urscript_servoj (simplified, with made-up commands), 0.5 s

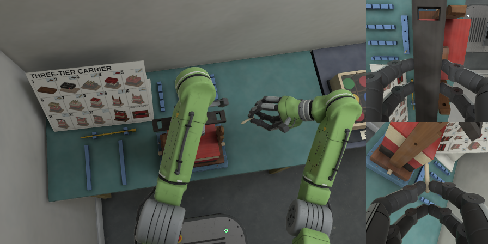R joints 24 -4 46 74 108 -143 18, 524 -191 261, 24 70 -67, 72 34 61, 1, tips 18 -8 147, 18 10 147, -18 7 146, -18 -4 146. L joints -23 5 89 20 60 -149 83, 521 11 315, 1 1 -100, -100 1 -1, 29, tips 19 23 146, 18 -22 146, -18 -22 146, -18 23 146. Torso joints 815. Base. Camera 268 67 1235, 26 -3 -96, -14 -99 -1
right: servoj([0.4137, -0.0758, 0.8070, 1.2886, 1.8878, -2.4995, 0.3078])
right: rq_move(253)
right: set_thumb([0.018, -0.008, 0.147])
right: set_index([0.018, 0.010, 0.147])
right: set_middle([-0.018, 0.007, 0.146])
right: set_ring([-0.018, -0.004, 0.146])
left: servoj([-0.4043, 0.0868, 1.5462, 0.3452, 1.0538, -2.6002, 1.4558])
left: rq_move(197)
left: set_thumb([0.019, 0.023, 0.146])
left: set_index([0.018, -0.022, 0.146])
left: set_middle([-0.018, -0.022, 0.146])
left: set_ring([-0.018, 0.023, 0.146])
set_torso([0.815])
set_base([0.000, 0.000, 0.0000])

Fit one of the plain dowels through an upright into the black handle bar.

right: servoj([0.3985, -0.3053, 1.0261, 1.3588, 1.8708, -2.5157, 0.8459])
right: rq_move(255)
right: set_thumb([0.018, 0.003, 0.142])
right: set_index([0.018, -0.007, 0.139])
right: set_middle([-0.018, -0.006, 0.140])
right: set_ring([-0.018, 0.010, 0.139])
left: servoj([-0.4074, 0.0927, 1.5436, 0.3424, 1.0573, -2.5989, 1.4583])
left: rq_move(226)
left: set_thumb([0.018, -0.001, 0.136])
left: set_index([0.018, 0.011, 0.131])
left: set_middle([-0.018, 0.011, 0.131])
left: set_ring([-0.018, -0.010, 0.130])
set_base([0.000, 0.000, 0.0002])
